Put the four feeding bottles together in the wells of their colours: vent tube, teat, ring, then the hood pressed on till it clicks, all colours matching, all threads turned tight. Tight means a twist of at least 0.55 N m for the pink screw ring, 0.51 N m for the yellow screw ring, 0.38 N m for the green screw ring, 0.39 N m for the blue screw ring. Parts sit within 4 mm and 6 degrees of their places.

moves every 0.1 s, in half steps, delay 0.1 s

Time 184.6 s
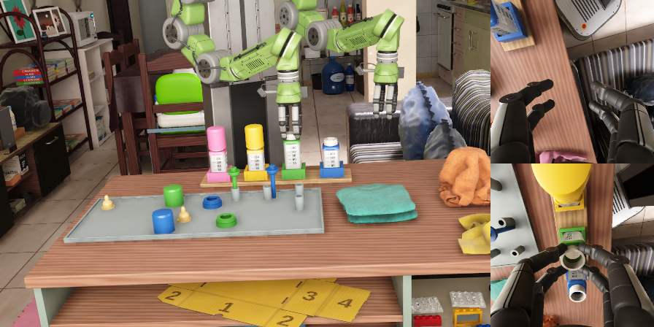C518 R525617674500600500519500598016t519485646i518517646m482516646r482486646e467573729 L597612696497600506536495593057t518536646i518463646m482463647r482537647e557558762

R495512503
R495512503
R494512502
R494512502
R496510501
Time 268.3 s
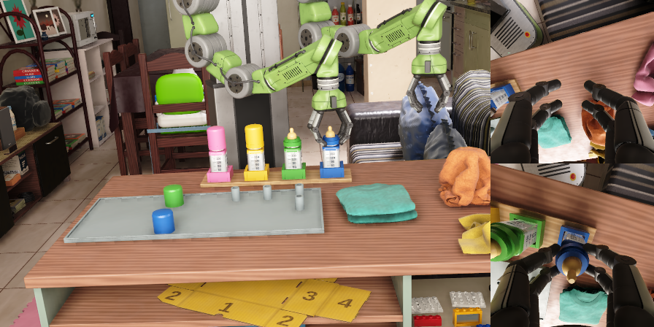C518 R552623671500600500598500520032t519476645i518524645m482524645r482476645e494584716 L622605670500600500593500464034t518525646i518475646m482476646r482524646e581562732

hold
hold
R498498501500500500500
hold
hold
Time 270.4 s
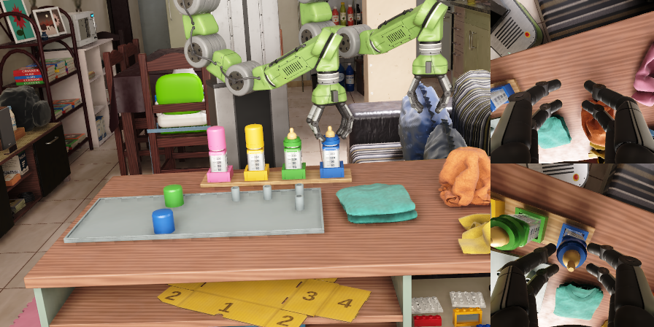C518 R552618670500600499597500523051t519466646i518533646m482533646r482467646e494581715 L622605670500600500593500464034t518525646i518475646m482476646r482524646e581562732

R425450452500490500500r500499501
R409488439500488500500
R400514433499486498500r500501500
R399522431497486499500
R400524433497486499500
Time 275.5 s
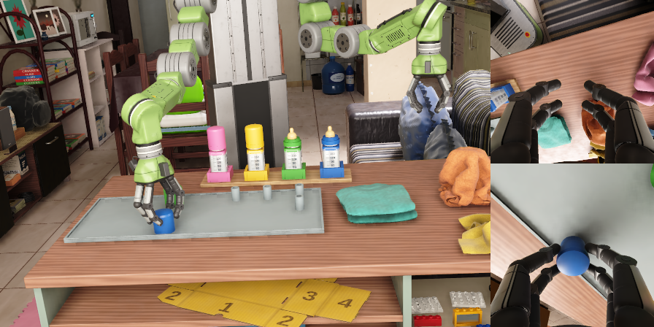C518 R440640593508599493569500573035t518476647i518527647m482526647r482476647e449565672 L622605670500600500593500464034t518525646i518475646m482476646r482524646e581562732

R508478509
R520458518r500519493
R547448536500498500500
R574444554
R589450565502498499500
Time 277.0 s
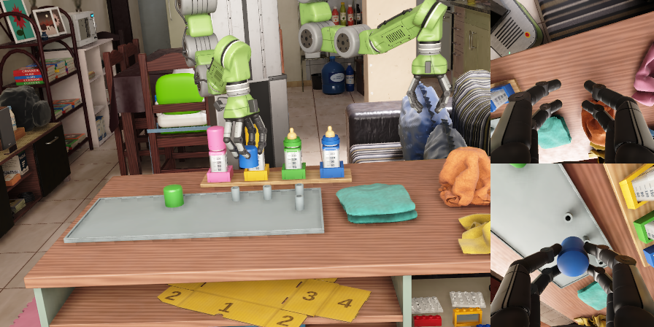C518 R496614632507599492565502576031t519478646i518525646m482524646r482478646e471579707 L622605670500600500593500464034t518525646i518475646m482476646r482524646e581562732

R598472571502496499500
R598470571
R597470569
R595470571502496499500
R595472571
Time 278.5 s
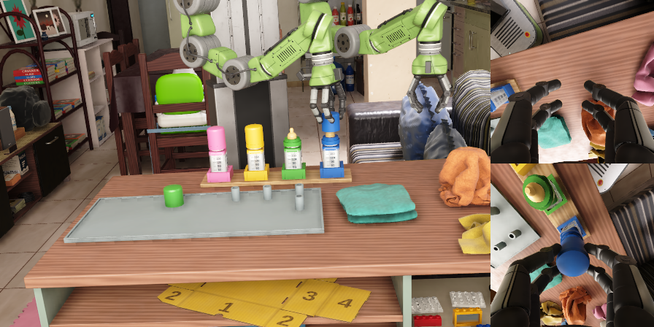C518 R553607671508599493560500580032t519477646i518525646m482525646r482478646e492578717 L622605670500600500593500464034t518525646i518475646m482476646r482524646e581562732

hold
R497500499
hold
hold
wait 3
R496500501
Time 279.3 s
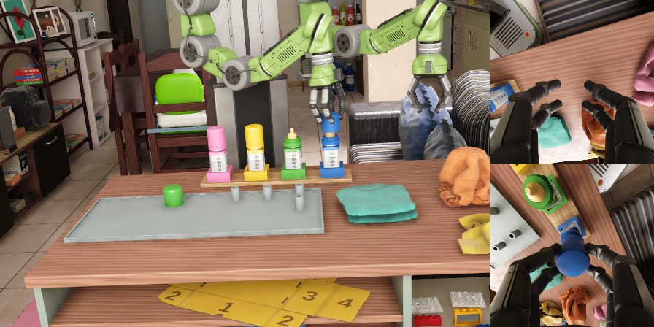C518 R553607671508599494560500580033t519477646i518526646m482525646r482477646e492578717 L622605670500600500593500464034t518525646i518475646m482476646r482524646e581562732

hold
R496498501
Re482458510
Re482458510
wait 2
R497512502t499517494i501476492m501476492r501523492
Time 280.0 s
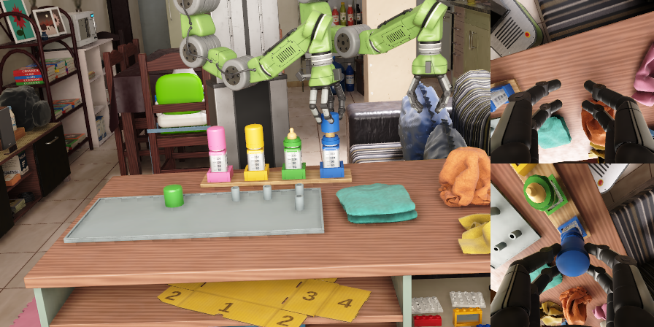C518 R552607671508599494560500580033t519477646i518526646m482525646r482477646e492578717 L622605670500600500593500464034t518525646i518475646m482476646r482524646e581562732

R497526499501502502500t499525489i501464484m501465484r501534484e500508500
R497524499501516502500t499526488i501463482m501463482r501536482e500502500
R498514501500530500500t499527488i501462482m501463482r501536482e499502503
R498510504500536500500i501462482m501463482r501536482e501506502
R498506504500536500500e501506502
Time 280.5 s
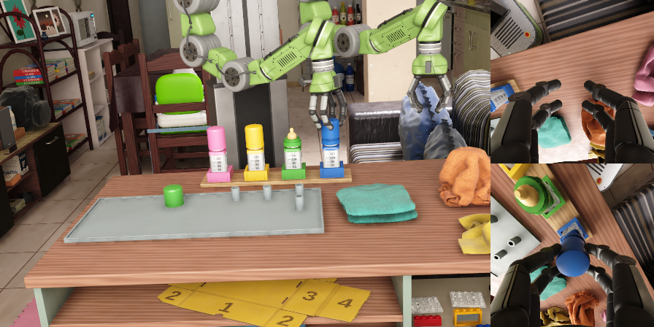C518 R552612670506600493569501572031t519478646i518525646m482525646r482478646e491579718 L622605670500600500593500464034t518525646i518475646m482476646r482524646e581562732

R497508502500538500500
R498510501499536498500
R498514501499522498500
R497524502
R497534502
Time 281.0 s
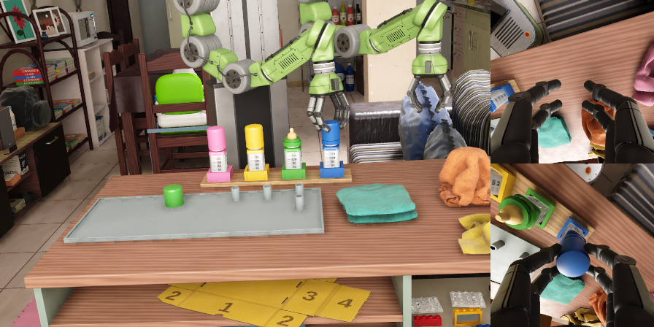C518 R552613671505599491588500548031t519478646i518525646m482524646r482478646e492581718 L622605670500600500593500464034t518525646i518475646m482476646r482524646e581562732

R496542501
R496542501
hold
R496532501
R496522501
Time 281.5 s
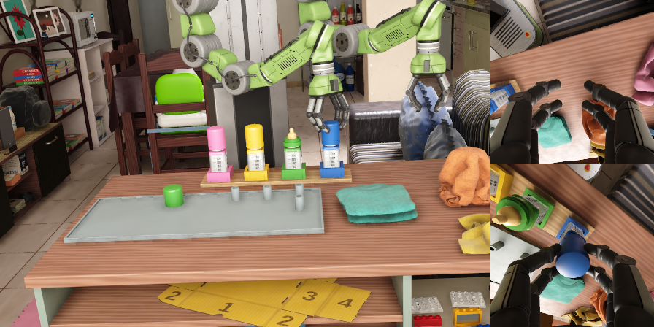C518 R552614671506599490588500548031t519477645i518525645m482524645r482478646e492582718 L621604670500600500593500464034t518525646i518475646m482476646r482524646e581562732

R496514501
R497506502
R497504502
hold
hold
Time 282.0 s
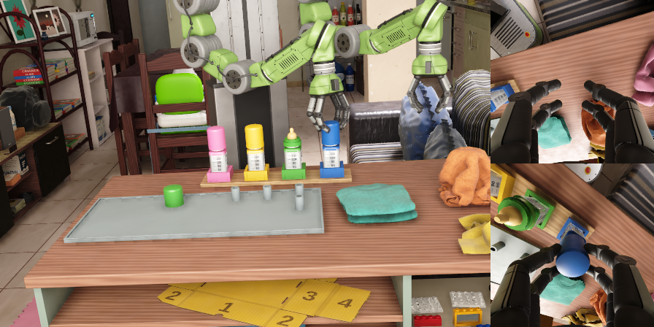C518 R552613671504600491588500548031t519477646i518525645m482524645r482478646e492581718 L622605670500600500593500464034t518525646i518475646m482476646r482524646e581562732

hold
R498498501
R498498501500500500500
hold
hold
hold
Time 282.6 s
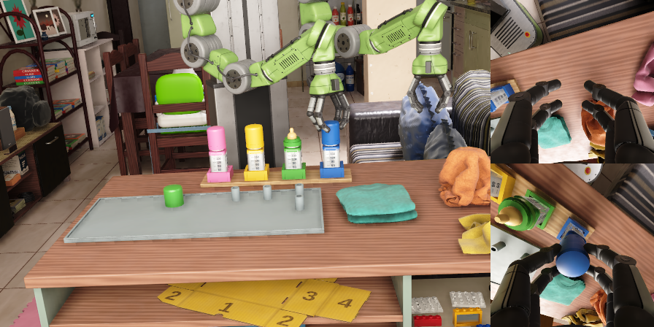C518 R552613671504600492588500548031t519477646i518525646m482524646r482478646e492581718 L622605670500600500593500464034t518525646i518475646m482476646r482524646e581562732

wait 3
Rt500525489i500465484m500465484r500535483
R496502501t500512496i500482495m500482495r500518494
R496506501500498500500t499500500i500499500m500500501r500501500
Rt499499500i500501500m500501500r500499500
Rt500498500i500501500m500501500r500499500
R496502501500498500500t500498500i500501500m500501500r500499500
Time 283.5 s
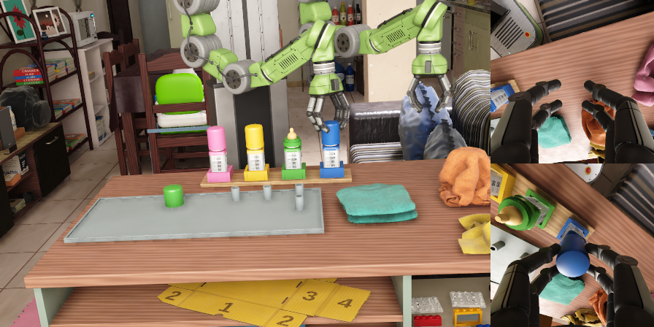C518 R552613671504600491587500549036t519475646i518527646m482526646r482476646e492581718 L622605670500600500593500464034t518525646i518475646m482476646r482524646e581562732

R497494502t500497500i500502500m500502500r500498500
R497470502t499490500i500509500m500510500r500489500
R494442499t499485500i500516500m500516500r500482500
R471434486501498502500t500489500i500512500m500512500r500486500
R442448472501496502500i500505500m500505500r500493500
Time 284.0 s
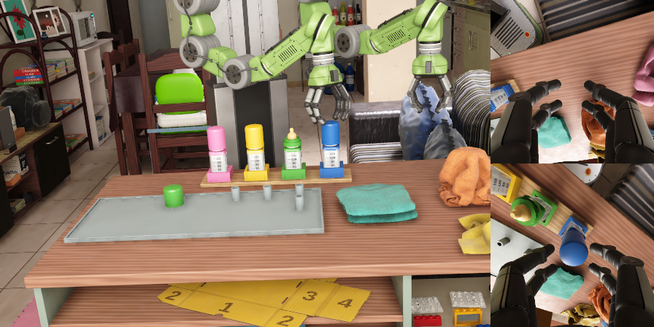C518 R551605670505600491587500550059t518463646i518538646m482537646r482463647e492577718 L622605670500600500593500464034t518525646i518475646m482476646r482524646e581562732

R413486458501494502500r500499500
R392524446504492502500r500501500
R384540444504492502500
R384540449502492503500
R386536455499492503500
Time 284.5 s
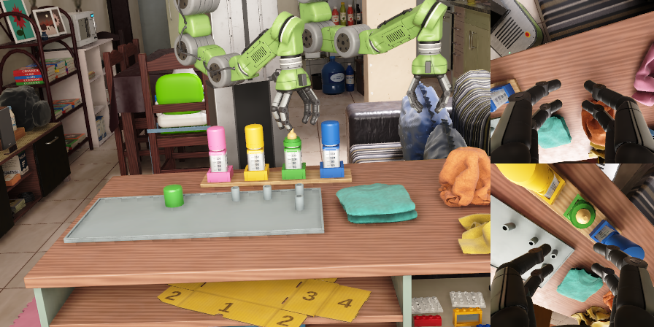C518 R525607658504600494583500555064t519460646i518540646m482540646r482460646e481575717 L622605670500600500593500464034t518525646i518475646m482476646r482524646e581562732

R386534458499492503500
R385536460502492503500
R383536461502492503500
R381536465502494503500
R381536468501494504500
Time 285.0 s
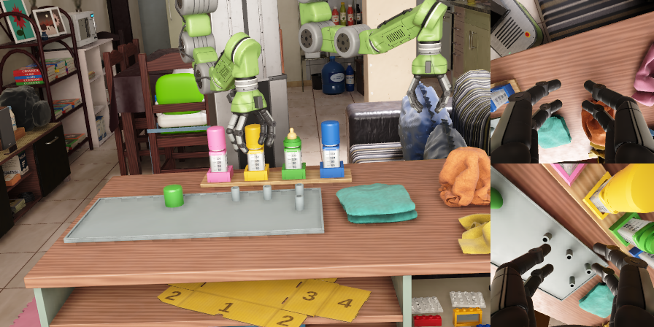C518 R494617646503600497579500561064t519460646i518540646m482540646r482460646e470579718 L622605670500600500593500464034t518525646i518475646m482476646r482524646e581562732

R380534471499492503500
R379534472501492502500
R379534476502492503500
R380534478501492504500
R385534482501494504500
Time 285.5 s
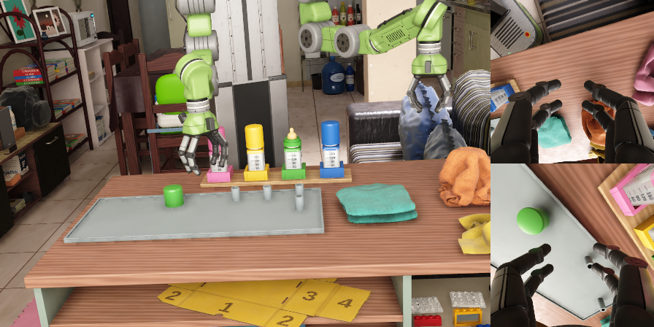C518 R461626639502600499574499567064t519460646i518540646m482540646r482460646e462582715 L622605670500600500593500464034t518525646i518475646m482476646r482524646e581562732

R398528486499494503500
R426520491499496503500
R455510495499498503500
R481504501
R496498501
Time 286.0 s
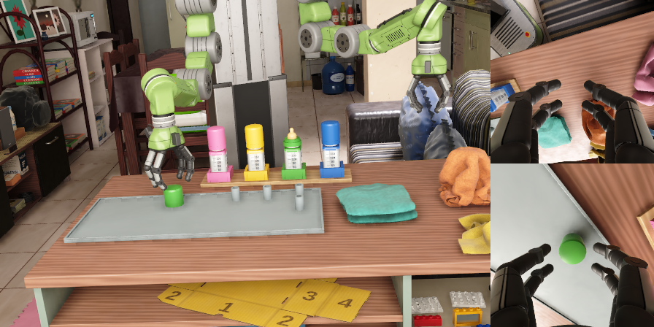C518 R440633636501600500572500570064t519460646i518540646m482540646r482460646e456583711 L622605670500600500593500464034t518525646i518475646m482476646r482524646e581562732

R501498502
hold
hold
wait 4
R503498501
hold
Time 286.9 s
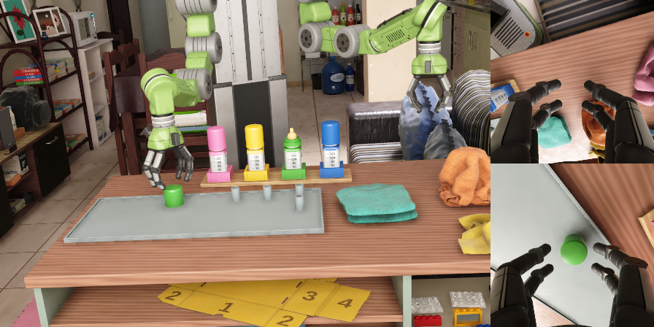C518 R440633636500600500572500570064t519460646i518540646m482540646r482460646e456583711 L622605670500600500593500464034t518525646i518475646m482476646r482524646e581562732

hold
R499500503
hold
R499502503t500502500i500497500m500497500r500503500
R501514504t500505500i500495500m500495500r500505500
R502526506r500505500
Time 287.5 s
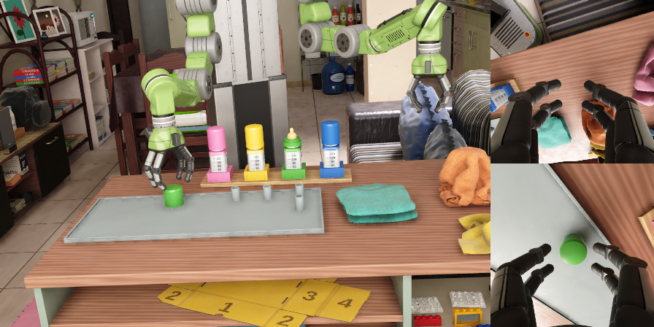C518 R441633636500600500572500570062t519461646i518539646m482539646r482461646e456583711 L622605670500600500593500464034t518525646i518475646m482476646r482524646e581562732

R501530504t500505500i500495500m500495500r500505500
R499526503t500504500i500495500m500495500r500505500
R499518503t500504500m500495500r500505500
R499510503t500504500i500495500m500495500r500505500
Rt500504500i500496500m500495500r500505500
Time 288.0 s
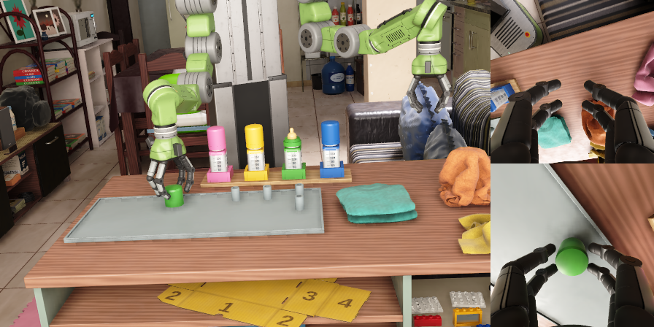C518 R441640637500600500572500570048t519468646i518532646m482531646r482469647e456585712 L622605670500600500593500464034t518525646i518475646m482476646r482524646e581562732

Rt500504500i500495500m500495500r500505500
Rt500504500i500496500m500495500r500505500
Rt500504500i500496500m500495500r500505500
Rt500504500i500496500m500499500r500505500
Rt500499500i500499500m500501500r500499500
Rt500504499i500493498m500492498r500508498
